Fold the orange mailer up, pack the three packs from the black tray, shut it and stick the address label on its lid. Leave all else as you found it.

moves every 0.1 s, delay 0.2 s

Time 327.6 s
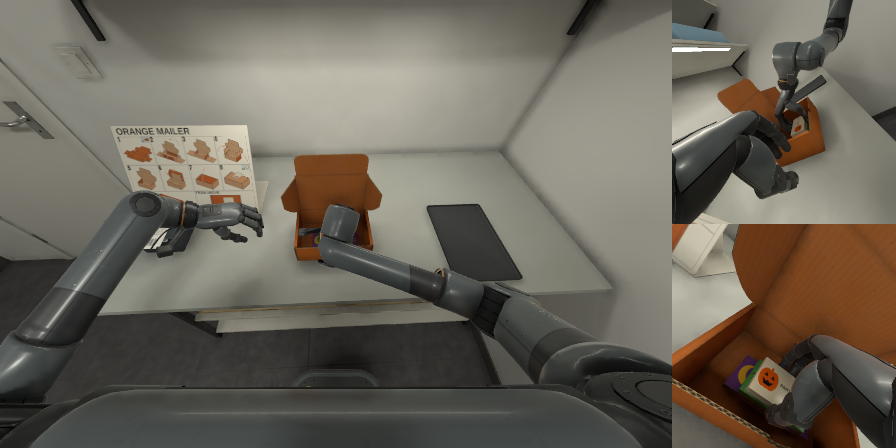C552 R496648352500600500499500600054t517510624i527581625m506581624r484580621e574609280 L441627337532594511411534469029t517476623i526430624m506430625r485430621e385599241 E500552

Rt500498500i500503500r500503500
Rt500501500
R500497500t500501500 L500499500t500501500m500499500r500499500
R500481500 L502496501500498500500
R500465500500499500500 L504491503500496501500i500499500
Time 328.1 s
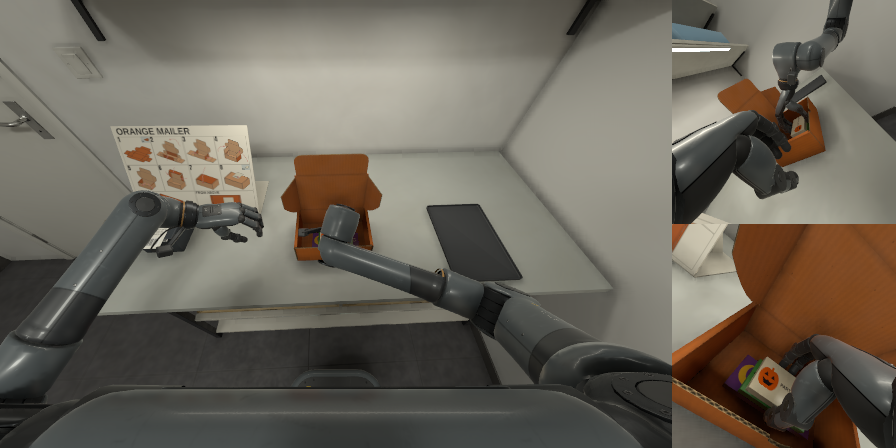C552 R496648352500600500499500600061t517507624i527585625m506585624r484586621e574609280 L441627337532594511411534469029t517476623i526430624m506430625r485430621e385599241 E500552

R501468499500493500500 L506488505500495501500
R501480498500486500500 L507487506500495501500t500501500m500499500
R502489497500482500500 L509486507499495501500
R503493496500479500500 L511484507499496500500i500499500r500499500
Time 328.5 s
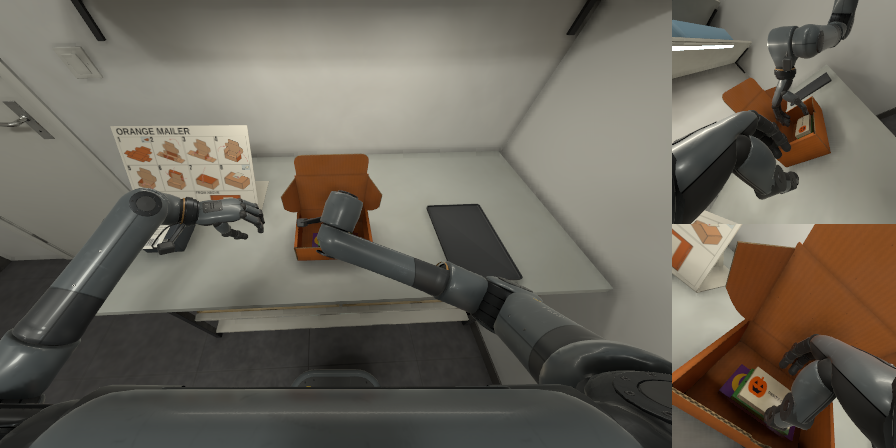C552 R496637352500600500494500600061t517508624i527585625m506585624r484586621e575607282 L442624338531594513413533465031t517477623i526429624m506430625r485429621e384599241 E500552

R504495495499478500500 L511483508500496500500
R505496494499478500500i500499500r500498500e522487499 L511481509500495501500t500501500
R506496493500479501500t500505500i500497500m500499500e523487498 L512480509500495501500
R508497493501479501500t500502500m500498500r500498500 L513480510500495501500
